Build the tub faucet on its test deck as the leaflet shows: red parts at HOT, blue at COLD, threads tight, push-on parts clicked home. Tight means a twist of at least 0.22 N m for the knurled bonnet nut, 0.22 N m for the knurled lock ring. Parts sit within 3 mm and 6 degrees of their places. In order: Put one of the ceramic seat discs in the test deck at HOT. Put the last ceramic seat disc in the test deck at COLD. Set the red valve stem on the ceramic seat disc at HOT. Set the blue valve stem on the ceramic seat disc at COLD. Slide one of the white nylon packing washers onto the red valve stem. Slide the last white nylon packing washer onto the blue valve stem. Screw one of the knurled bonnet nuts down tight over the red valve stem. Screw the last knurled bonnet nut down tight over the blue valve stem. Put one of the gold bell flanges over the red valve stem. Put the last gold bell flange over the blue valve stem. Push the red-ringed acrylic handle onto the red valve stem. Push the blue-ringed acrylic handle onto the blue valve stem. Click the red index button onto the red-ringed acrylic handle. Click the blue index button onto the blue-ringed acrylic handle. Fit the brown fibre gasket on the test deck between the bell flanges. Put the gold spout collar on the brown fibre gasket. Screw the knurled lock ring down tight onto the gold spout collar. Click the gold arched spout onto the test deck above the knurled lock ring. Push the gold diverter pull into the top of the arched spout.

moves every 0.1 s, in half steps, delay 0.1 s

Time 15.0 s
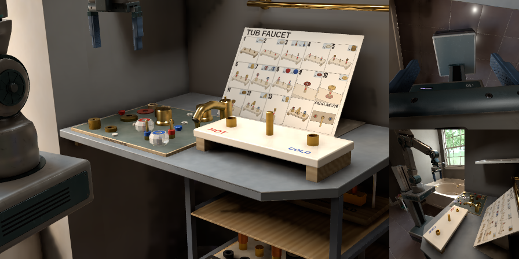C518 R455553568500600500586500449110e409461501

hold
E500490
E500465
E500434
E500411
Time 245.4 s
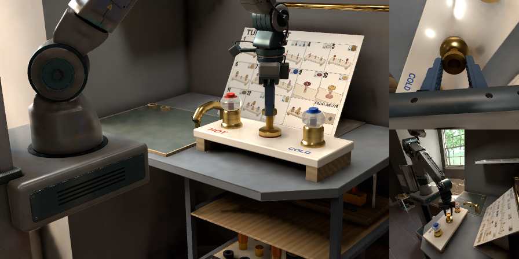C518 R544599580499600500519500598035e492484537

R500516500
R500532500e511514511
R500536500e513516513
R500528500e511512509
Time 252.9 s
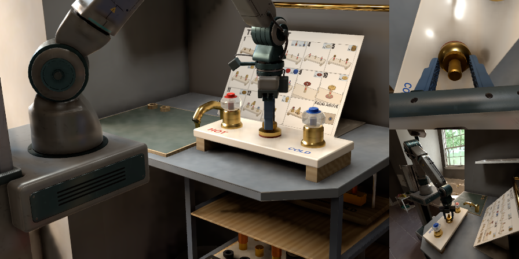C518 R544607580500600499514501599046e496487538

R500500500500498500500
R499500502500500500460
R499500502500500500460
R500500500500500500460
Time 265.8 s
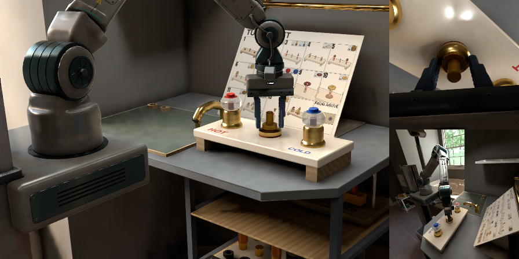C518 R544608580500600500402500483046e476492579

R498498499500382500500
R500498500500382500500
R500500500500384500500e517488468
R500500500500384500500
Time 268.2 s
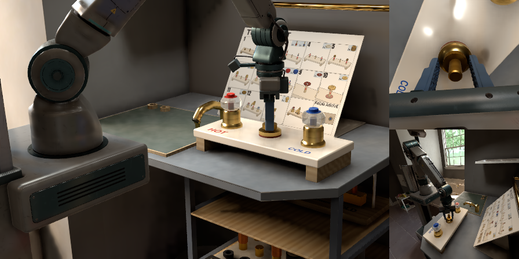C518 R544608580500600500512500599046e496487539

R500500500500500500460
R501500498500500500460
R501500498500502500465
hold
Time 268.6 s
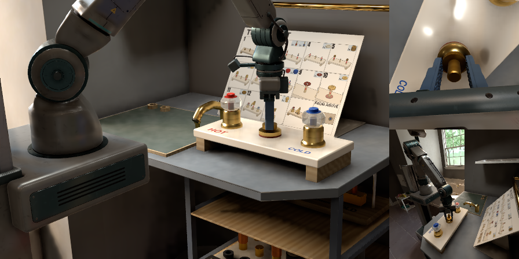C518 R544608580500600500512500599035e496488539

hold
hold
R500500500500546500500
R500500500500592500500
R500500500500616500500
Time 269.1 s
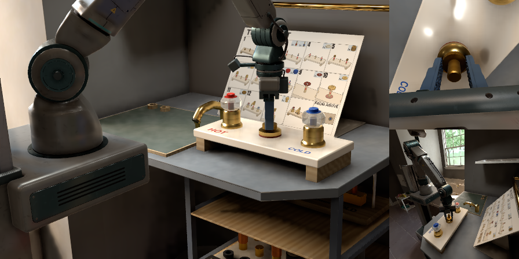C518 R544608580500600500532500595035e495487542

R500500500500616500500
R501500498500616500500
R501500498500616500500
R501500498500618500500
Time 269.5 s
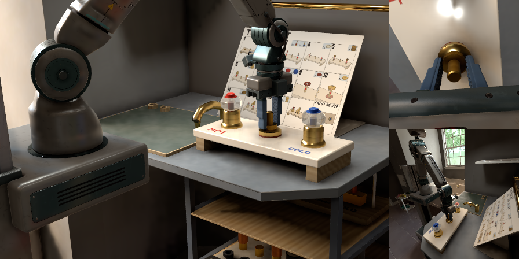C518 R544608580500600500591500541035e491486549

R501500498499618502500
R500500497499616502500
R500500497499616502500
R500500497499618502500
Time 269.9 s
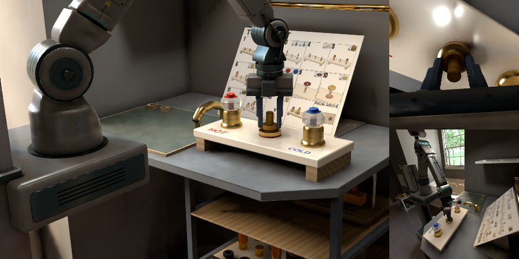C518 R544608580500600500592500461035e487485556

R500502497499618502500
R498502499499616502500
R498502499499616502500
R498502499500616503500e480510542
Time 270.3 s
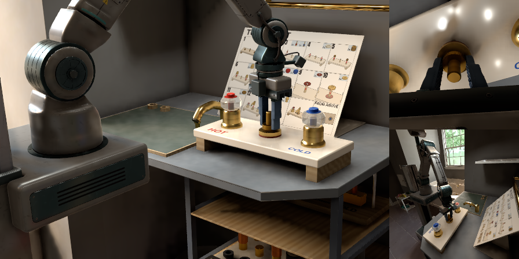C518 R544608580500600500533500406035e484487564

R498502499500616500500
R498502499500618500500
R498502499500618500500
R498502499500616500500
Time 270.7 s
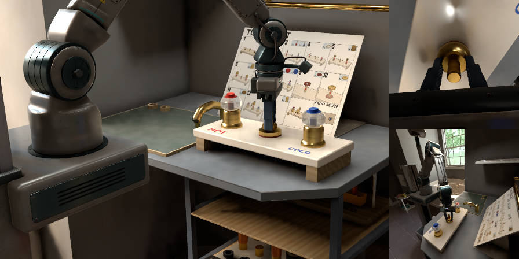C518 R544608580500600500453500412035e479489572

R498502499500616500500
R498502499500618500500
R500500500500482500500
R500500500500434500500
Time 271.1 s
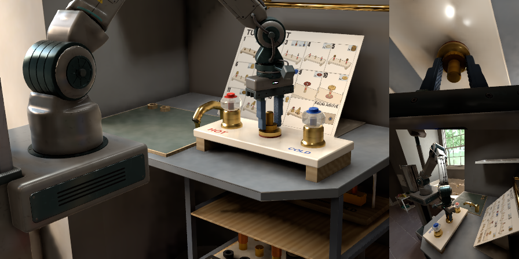C518 R544608580500600500405500469035e477491577

hold
hold
hold
R500500500500508500500
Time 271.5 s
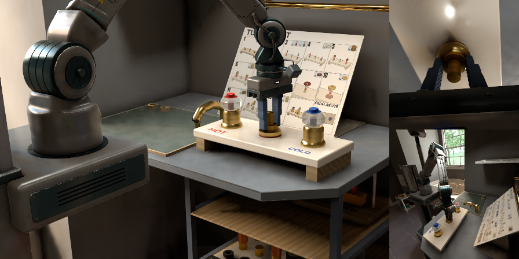C518 R544608580500600500420500440034e478490575

R500500500500518500500
R500500500500520500500
R500500500500516500500
R500500500500510500500
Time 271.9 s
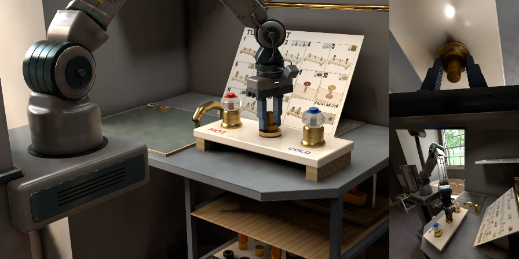C518 R544608580500600500415500448034e478491576

hold
hold
R500500500500514500500
R500500500500528500500
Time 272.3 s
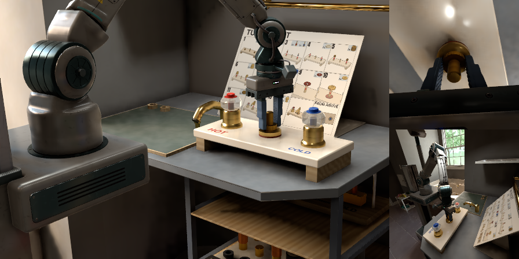C518 R544608580500600500413500451034e477491577

R500500500500530500500
R500500500500524500500
R500500500500516500500
hold
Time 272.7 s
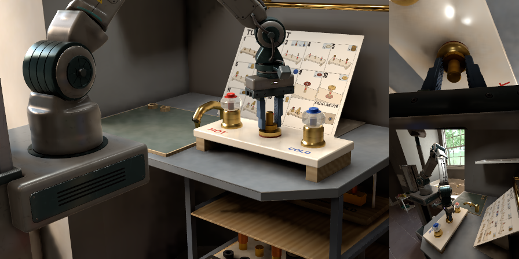C518 R544608580500600500405500468033e477492578

hold
R500500500500510500500
R500500500500520500500
R500500500500522500500
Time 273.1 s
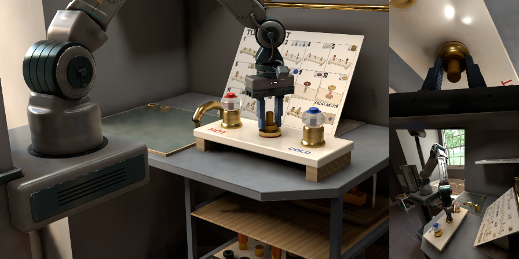C518 R544608580500600500404500473033e476492579

R500500500500518500500
R500500500500512500500
hold
hold
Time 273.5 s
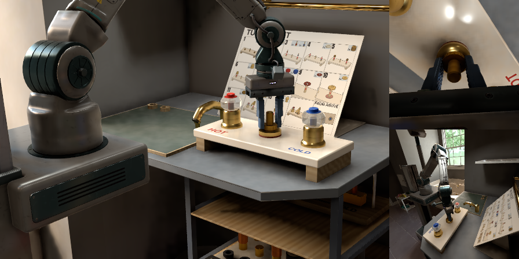C518 R544608580500600500402500482033e476492580

R500500500500502500516
hold
hold
hold
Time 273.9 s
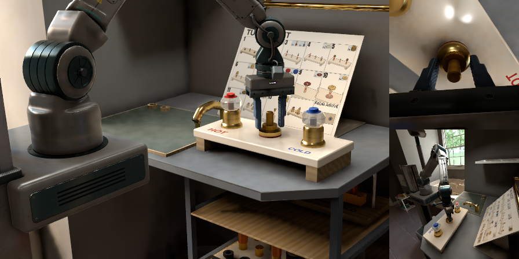C518 R544608580500600500401500483049e476492580

hold
hold
R500472500
R499446504500498500506
R495434516501486498500
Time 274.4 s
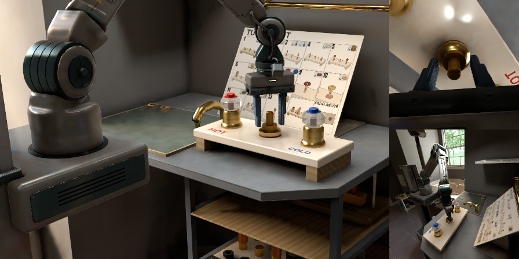C518 R544603580500600500401500483055e474490578

R488444529500474500500
R488460539500464500500
R487476543500462500500
R487484543500460500500
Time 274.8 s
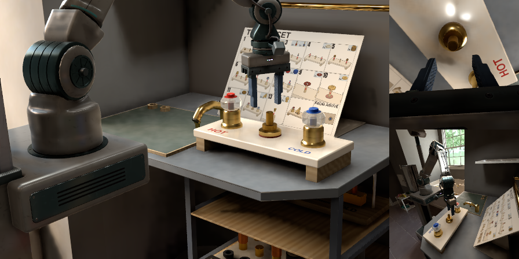C518 R541594587501600500408501462055e469485577

R486484545500460500500
R484484543500462500500
R485486542500462500500
R485486542500462500500
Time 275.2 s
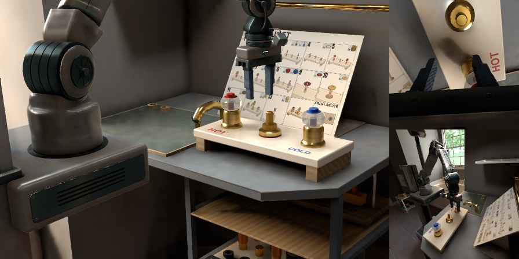C518 R538591596501600500422501438055e466484576

R487486543500460500500
R487484543500460500500
R487484543500462500500
R484486543500462500500
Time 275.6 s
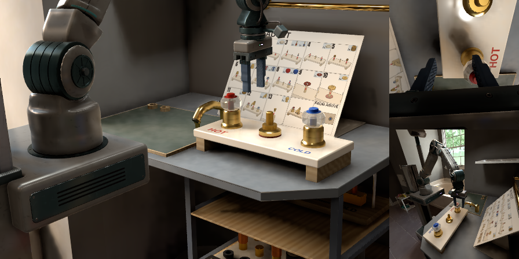C518 R536588605501600500442500418055e465484577

R484488543500462500500
R485492542502462501500
R488496541502462501500
R487500543500460500500
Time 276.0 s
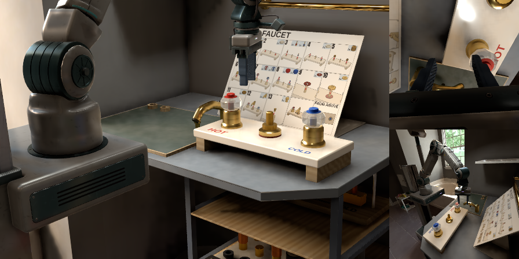C518 R533586613500600501466501406055e465484577

R487502543500460500500e496510518
R484504543500462500500e497512518
R485508542500462500500
R485510542500462500500
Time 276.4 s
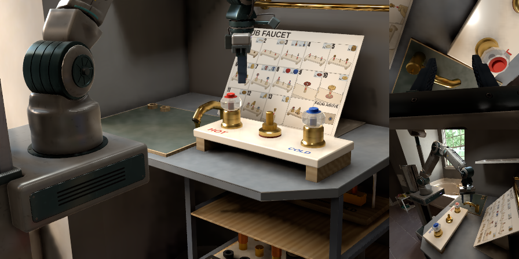C518 R530587622500600500494500400055e464486580

R487512543500460500500
R485514542500462500500
R485516542500462500500
R485514542500462500500
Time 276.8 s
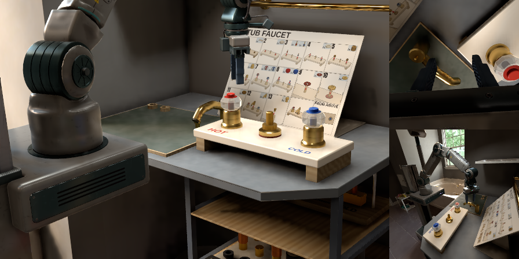C518 R527590631500600500521500402055e465489583

R487514543500460500500
R486516545500460500500
R487516543500462500500
R485516542500462500500
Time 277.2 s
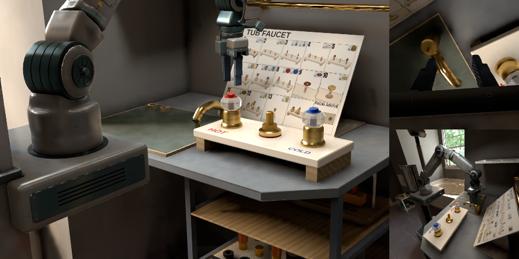C518 R524593640500600499547500412055e467493587

R485514542502462501500
R487514540502462501500
R489514537501466498500
R491520528501474498500
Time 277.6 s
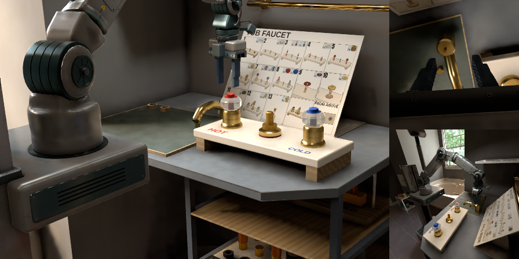C518 R522596648500600500569500427055e468498590

R494524518500484500500
R498516509500492500500
hold
hold
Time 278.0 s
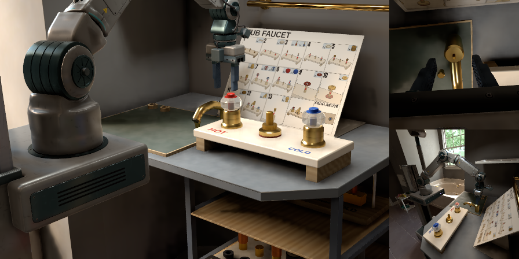C518 R521599651500600500574500433055e469500592

hold
R500520500
R498540499
R498558499
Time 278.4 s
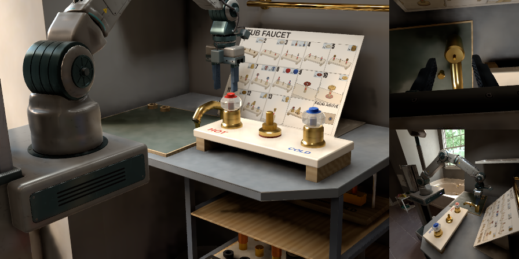C518 R521603651500600500574500433055e470501593

R500560497
R501556498
R500546500
R500534500
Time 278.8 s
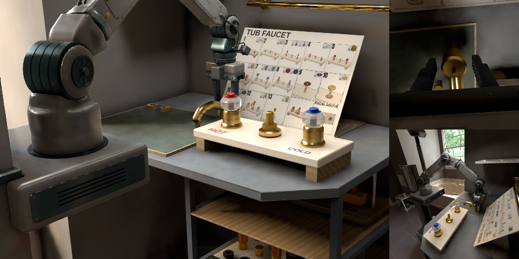C518 R521614650500600500574500433055e472507595

R500528500
R500516500
hold
hold
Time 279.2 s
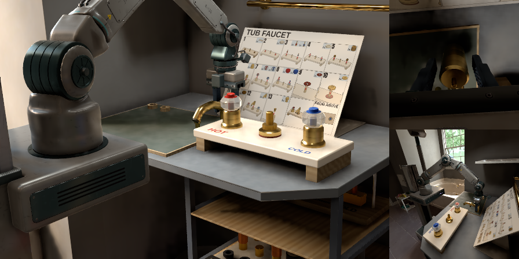C518 R521618650500600500574500433055e472509596

R498500499500500500460
R500500500500500500460
R500500500500500500463
hold
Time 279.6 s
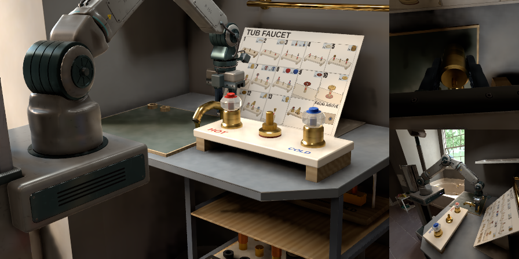C518 R521618650500600500574500433038e472509596

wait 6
R500482500
R500462500
R500442500
R501430496
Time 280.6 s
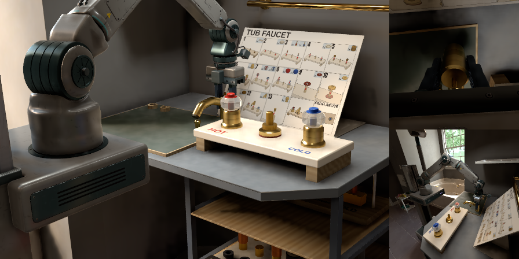C518 R521612650500600500574500433038e471505595

R505426481499502502500
R511426460
R521436430
R529444411499500502500
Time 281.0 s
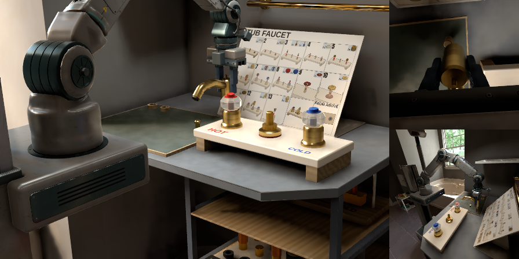C518 R523598643500600500574500432038e470495587

R531450398498502503500
R531452395
R531458395496502502500
R532462393
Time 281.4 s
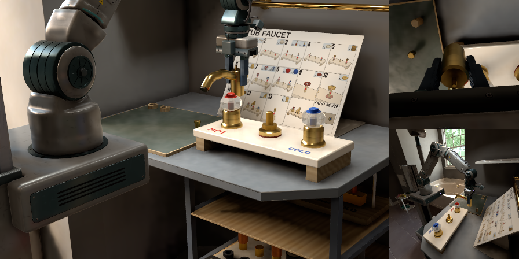C518 R529588622499600499573500431038e470485575

R532470393498502503500
R533474392e503474454
R532482393498502503500
R529488401
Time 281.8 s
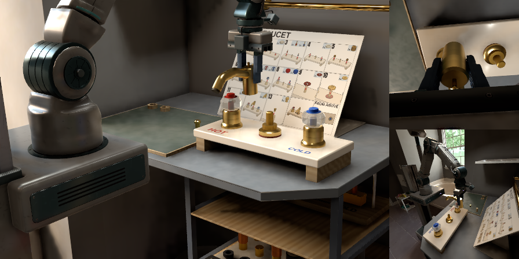C518 R536583600498600499572501431038e471479564

R522500423497502500500
R515508451
R507510478
hold
